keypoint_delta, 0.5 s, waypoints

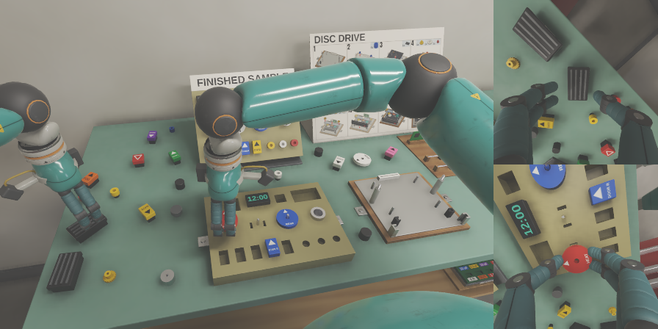R -32 451 348, 1 100 -1, -5 -1 -100, 36, tips 0 -27 145, 12 25 146, -12 27 146. L -324 454 363, 0 100 0, -77 0 63, 53, tips 0 35 146, 12 -35 147, -12 -34 147. Base. Camera 1319, 1 67 74, 100 -1 0

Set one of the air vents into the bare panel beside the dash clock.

R502500500497500485498500515t500510497i500493498m500492498 L496511501498500499500500502t500500500i500500500m500499500 B500500500
